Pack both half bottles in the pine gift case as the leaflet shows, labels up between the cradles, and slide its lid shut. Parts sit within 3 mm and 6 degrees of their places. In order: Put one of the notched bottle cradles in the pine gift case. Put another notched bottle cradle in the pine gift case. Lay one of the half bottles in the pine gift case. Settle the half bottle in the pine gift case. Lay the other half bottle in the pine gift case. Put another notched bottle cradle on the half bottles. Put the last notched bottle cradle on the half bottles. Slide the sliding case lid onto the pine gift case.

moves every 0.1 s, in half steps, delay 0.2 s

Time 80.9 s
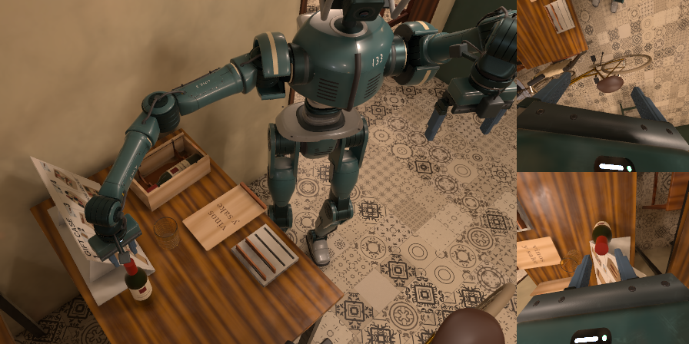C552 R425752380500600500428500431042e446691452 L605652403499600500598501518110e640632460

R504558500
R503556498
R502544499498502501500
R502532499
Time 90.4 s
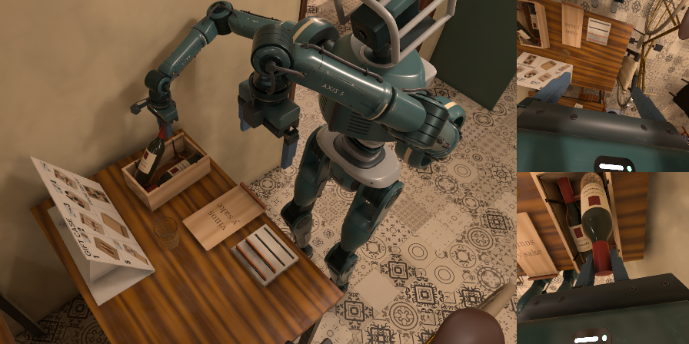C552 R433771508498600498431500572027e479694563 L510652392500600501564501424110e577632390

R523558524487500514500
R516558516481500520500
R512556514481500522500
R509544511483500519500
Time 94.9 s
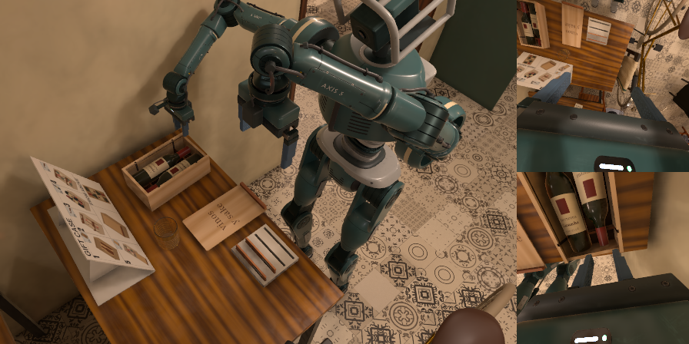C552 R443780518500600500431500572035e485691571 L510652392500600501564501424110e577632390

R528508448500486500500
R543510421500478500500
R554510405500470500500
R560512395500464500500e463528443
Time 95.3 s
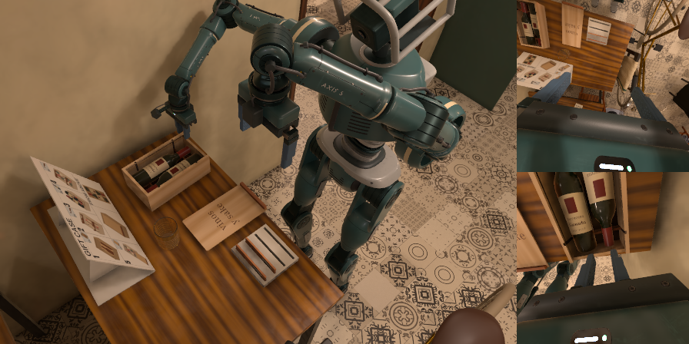C552 R446780512500600500427500569028e483692569 L510652392500600501564501424110e577632390

R563512391500460500500e461526435
R563512391500456500500
R564512393500454500500
R563512391500452500500
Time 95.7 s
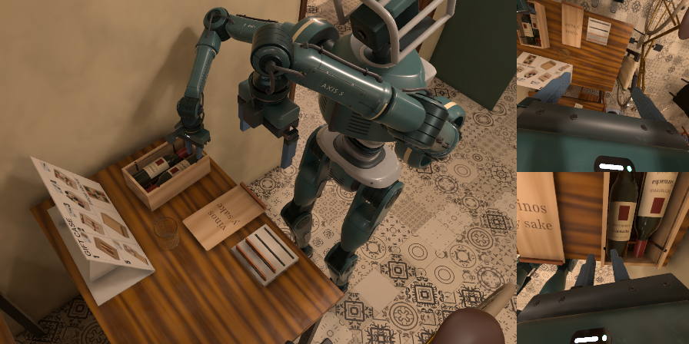C552 R459783490500600500412500548028e476698557 L510652392500600501564501424110e577632391

R561512392500450500500
R561512392500450500500
R563510391500450500500
R563510391500450500500e496520387
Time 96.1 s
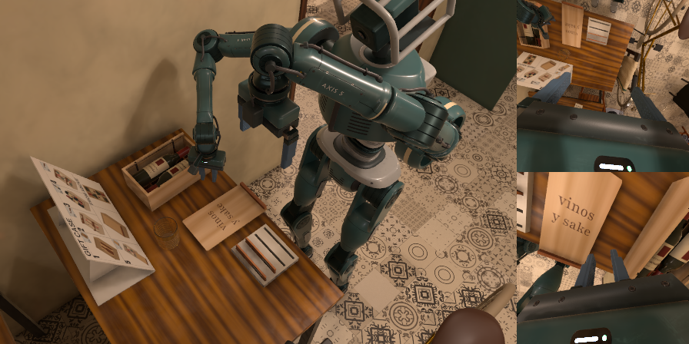C552 R472785467500600500401500513028e469706538 L510652392500600501564501424110e577632391

R560512390498452501500
R561512392500454500500
R563512391500456500500
R561514392500458500500
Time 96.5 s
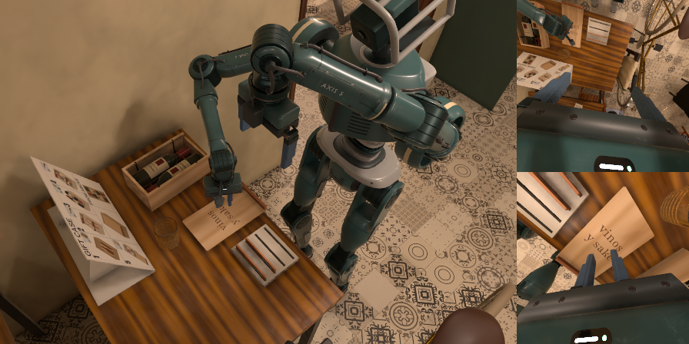C552 R485788443500600500403500476028e469711513 L510652392500600501564501424110e577632391

R560518395497462499500
R555524407497468499500
R544530423498476501500
R526540453498486501500
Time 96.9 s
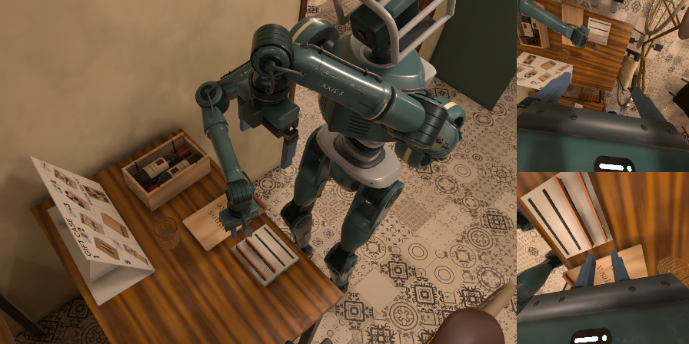C552 R499791420500600501415500447028e476715488 L510652392500600501564501424110e577632391

R512544480500492500500
R501530497
R500510500
hold
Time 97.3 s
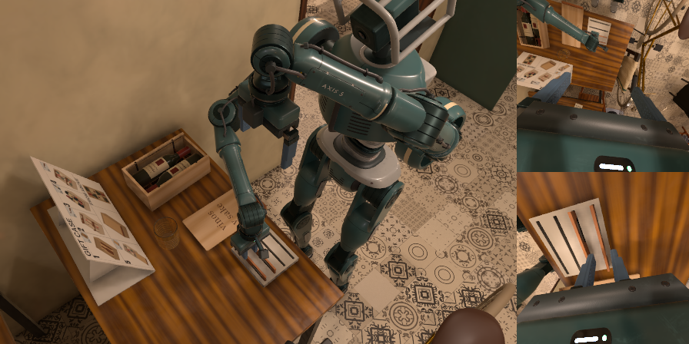C552 R505799409500600501423500436028e486720476 L510652392500600501564501424110e577632391

hold
R499528503
R500552504
R500554504
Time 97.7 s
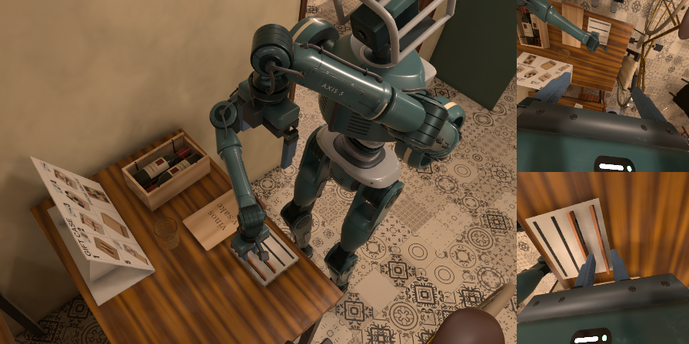C552 R505801408500600500423500436028e486720476 L510652392500600501564501424110e577632391

R498540501498498501500
R500524500
hold
hold
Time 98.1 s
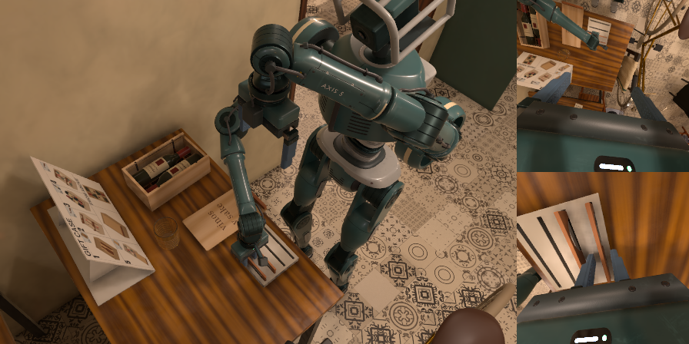C552 R505812409500600500424500435028e490725476 L510652392500600501564501424110e577632391

hold
R498498501500500500472
hold
R500500500
hold
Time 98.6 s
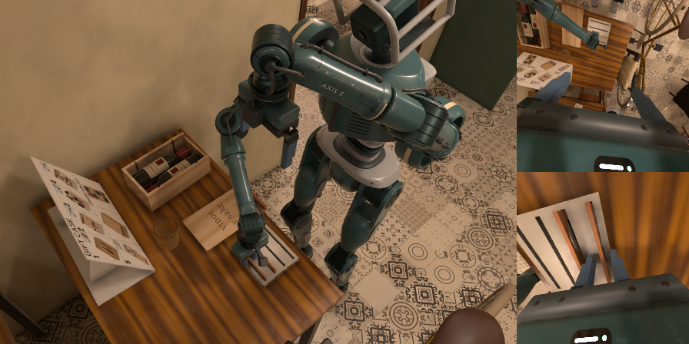C552 R505812409500600500424500435023e490725476 L510652392500600501564501424110e577632391

hold
hold
R500486500
R500460500
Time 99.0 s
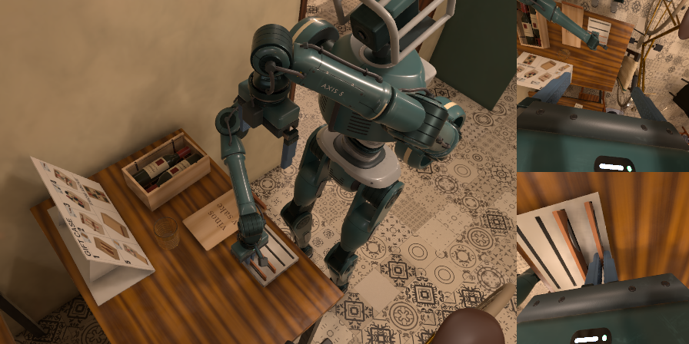C552 R505812409500600500424500435005e490725476 L510652392500600501564501424110e577632391

R497430502500510500500
R494406506502526499500
R478398517502542499500
R458404535499560498500
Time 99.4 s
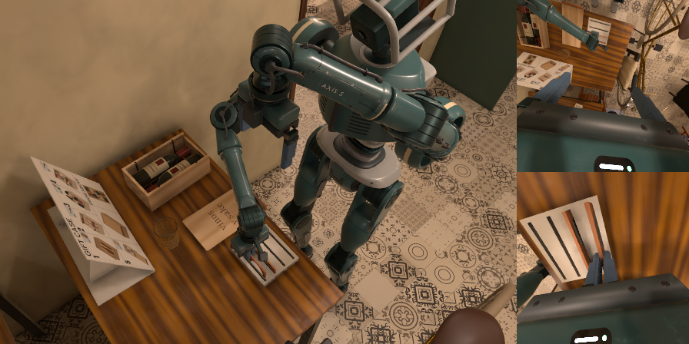C552 R505801410499600500420499440005e486721477 L510652392500600501564501424110e577632391

R437424551499572498500
R422448562502578499500
R418470567502580499500
R419486564500580500500
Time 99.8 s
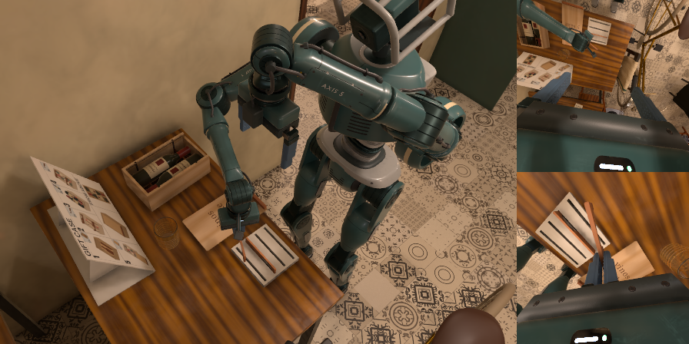C552 R495782418500600499402500481005e476713487 L510652392500600501564501424110e577632391

R421496563502580499500
R422500562502580499500
R426500560500580500500
R426500560500580500500
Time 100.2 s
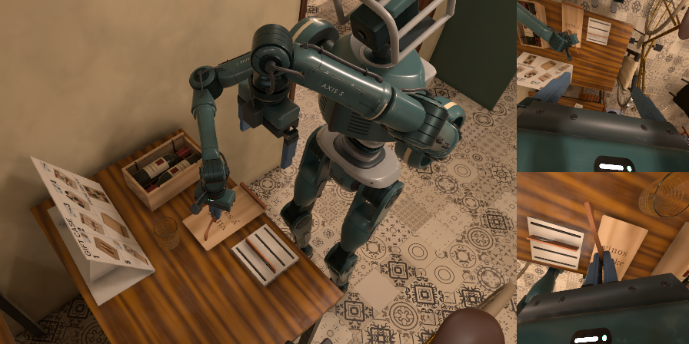C552 R477779432500600500409500541005e470711503 L510652392500600501564501424110e577632391

R425500558500580500500
R427502557500580500500
R426502560500578500500
R424500561500578500500
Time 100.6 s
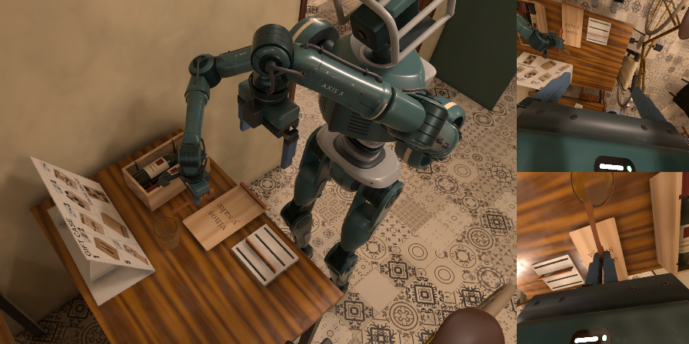C552 R461779445500600500448500586005e468711517 L510652392500600501564501424110e577632391

R422502562500580500500e499488539
R419502564500580500500
R416504566500578500500
R413510570500576500500
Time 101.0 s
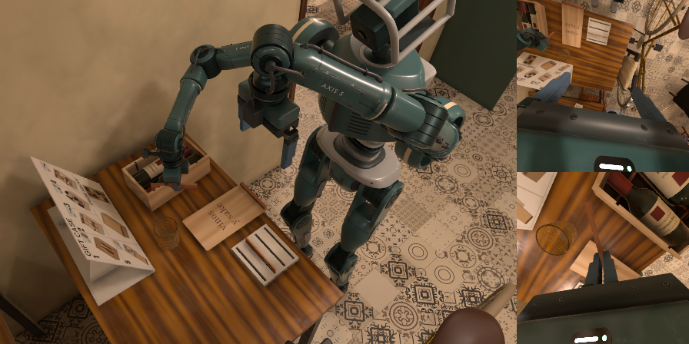C552 R444780458500600500506500600005e468709527 L510652392500600501564501424110e577632391

R416518568500570500500
R428526559501558502500
R443526546501542502500
R457524533500530500500
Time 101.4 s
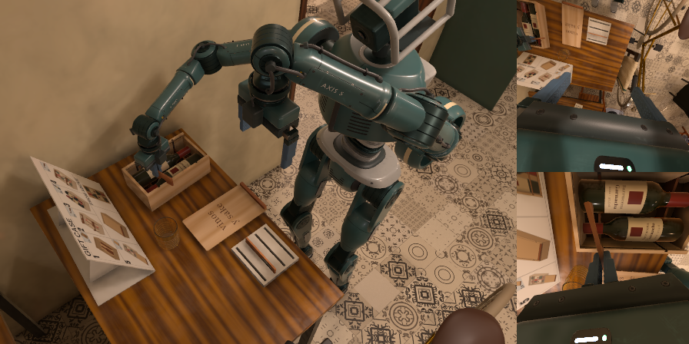C552 R426782473501600500557500582005e469709531 L510652392500600501564501424110e577632391

R472516520498518501500
R489506509
R497500504501502502500
hold
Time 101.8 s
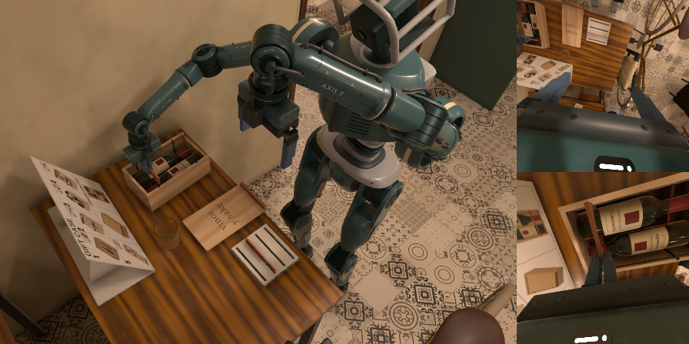C552 R418787479500600500572500569005e469710530 L510652392500600501564501424110e577632391

hold
R499502498
R498506497
R497510495502500499500
R498510497
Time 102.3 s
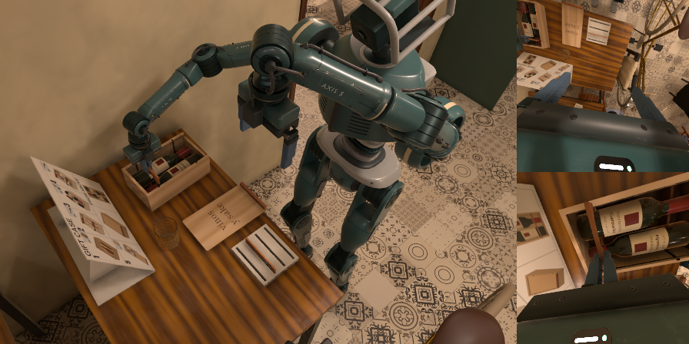C552 R418787479500600500573500569005e469711530 L510652392500600501564501424110e577632391

R499510498
R500510500
R500510500
R500510500
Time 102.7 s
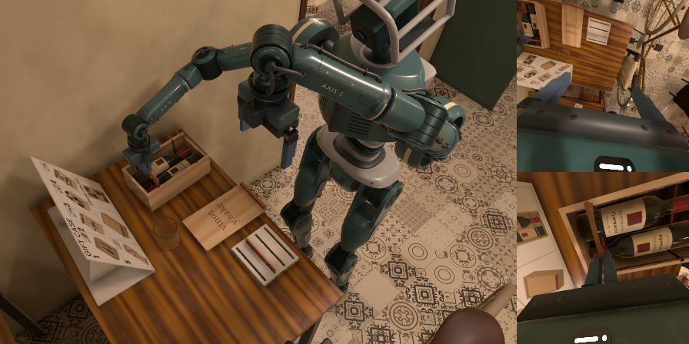C552 R417789479500600501573499569005e469712528 L510652392500600501564501424110e577632391

R500510500
R500508500
R500504500
hold
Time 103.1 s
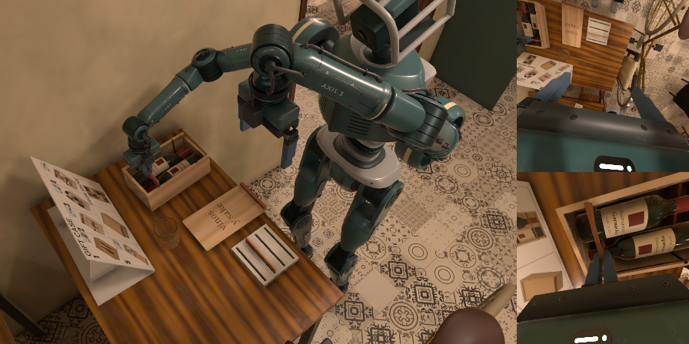C552 R417791479500600501573499569005e469712527 L510652392500600501564501424110e577632391

hold
R500516500
R500534500
R500542500
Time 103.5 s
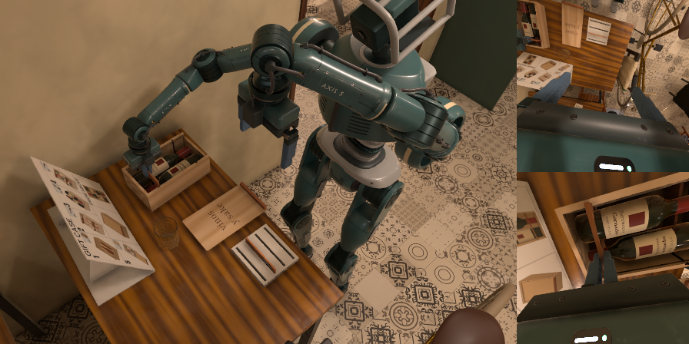C552 R417792479500600501573499569005e469713527 L510652392500600501564501424110e577632391

R501540502
R500532500
R500522500
R500512500
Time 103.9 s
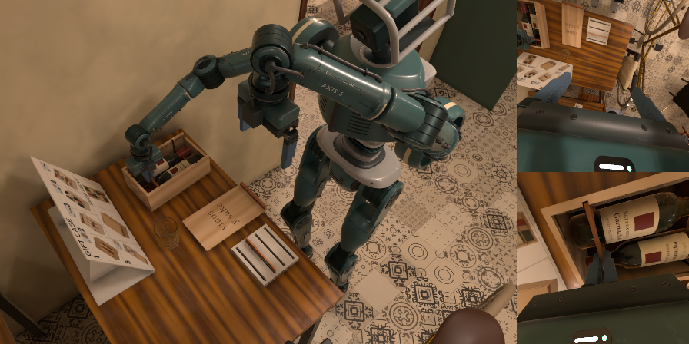C552 R418800479500600501572499569005e470716523 L510652392500600501564501424110e577632391

hold
hold
hold
R501504502500500500523
hold
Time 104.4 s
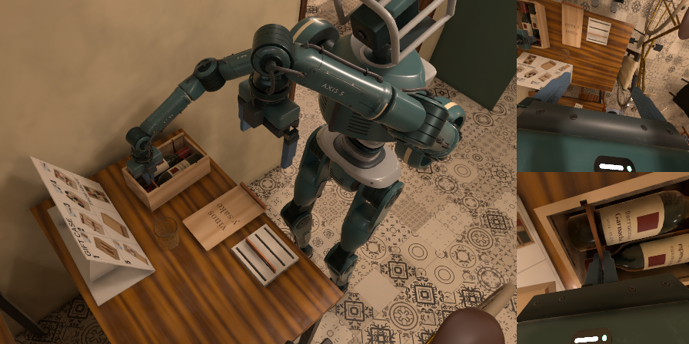C552 R418802479500600501573499569005e471718522 L510652392500600501564501424110e577632391

hold
hold
hold
hold
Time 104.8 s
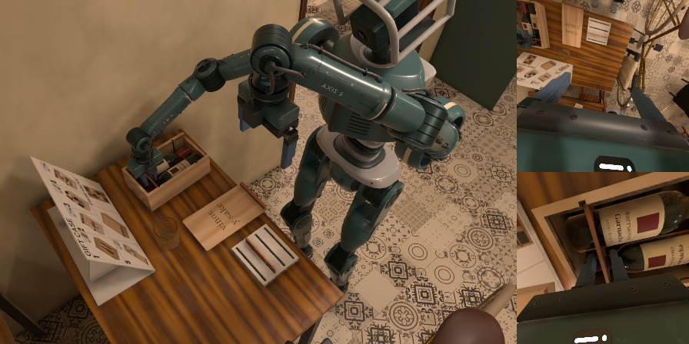C552 R418803479500600501573499569028e471718522 L510652392500600501564501424110e577632391

R498484501
R498460501
R508438491
R526428474
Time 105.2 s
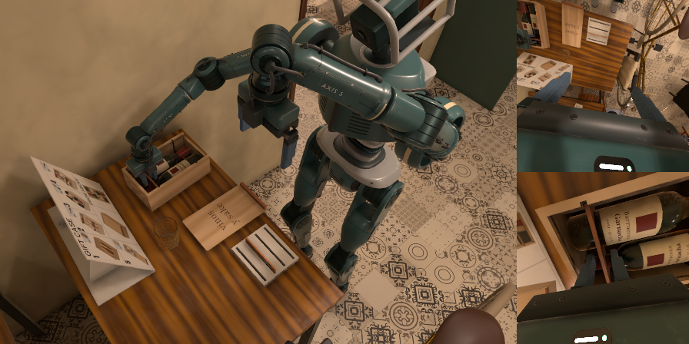C552 R418800479500600501573499569028e471717523 L509652392500600501564501424110e577632391

R548436455
R569456436
R583474423500502500500
R589484418
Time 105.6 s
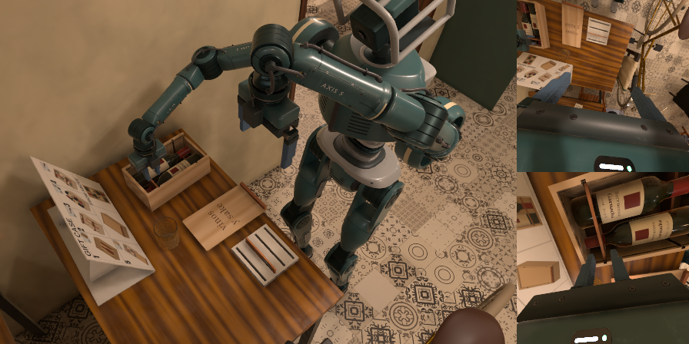C552 R425787472500600501573500569028e469712529 L510652392500600501564501424110e577632391

R586488420499502498500
R580488425499502498500
R568490437e499502462
R556492448
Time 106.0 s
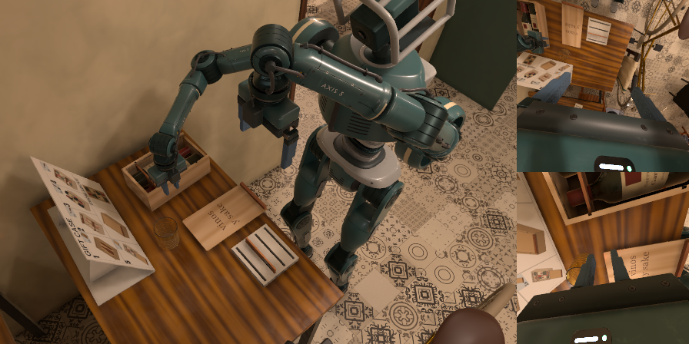C552 R443783454500600500574500568028e469712524 L510652392500600501564501424110e577632391

R538496465
hold
R503500496
R500500500
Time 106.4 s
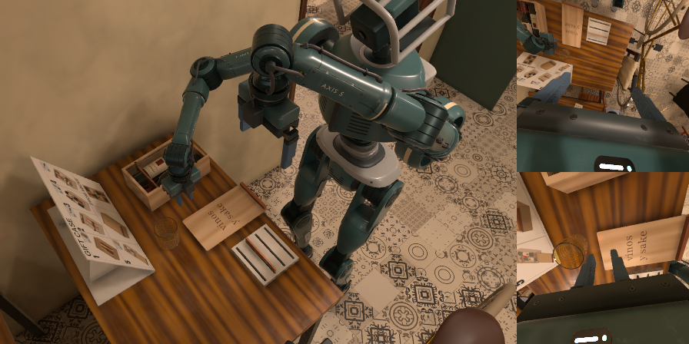C552 R454782445500600501574500567028e469713517 L510652392500600501564501424110e577632391

hold
B496502500
B485508499
B472517498
B462523498
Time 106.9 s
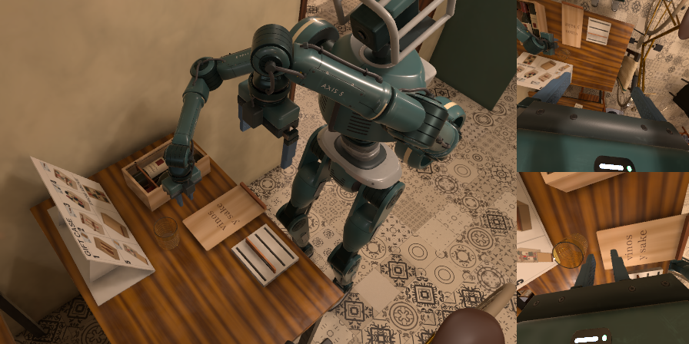C552 R454782445500600500574500567028e470713517 L510652392500600501564501424110e577632391

B460524498
B466520498
B478512499
hold
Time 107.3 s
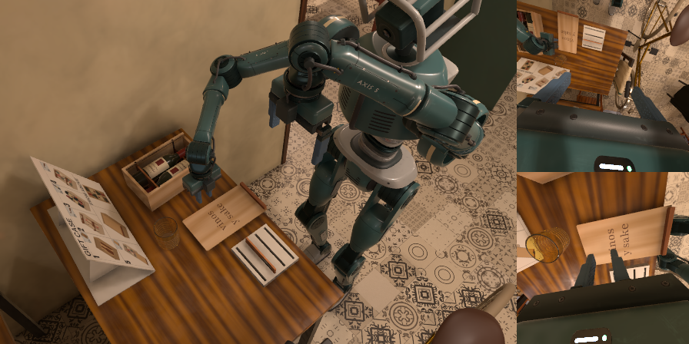C552 R471781448500600500574500567028e486713520 L527652395500600501564501423110e593632393

hold
hold
hold
hold
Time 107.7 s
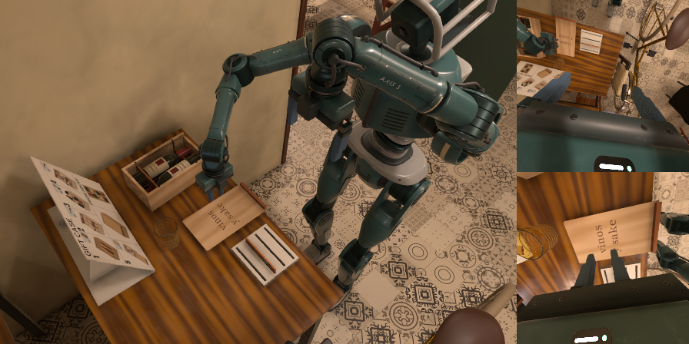C552 R477782450500600500574500567028e493713522 L532652397500600501564501423110e600632395

hold
hold
R518506483
R539510464
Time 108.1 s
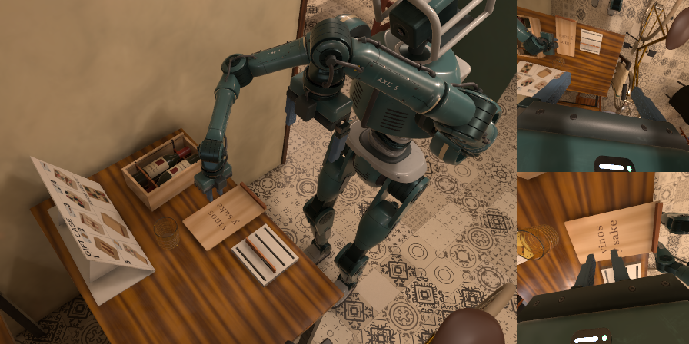C552 R477781450500600500574500567028e492713522 L532652397500600501564501423110e599632395

R559516446
R570520433500502500500
R577524425
R580524423500502500500
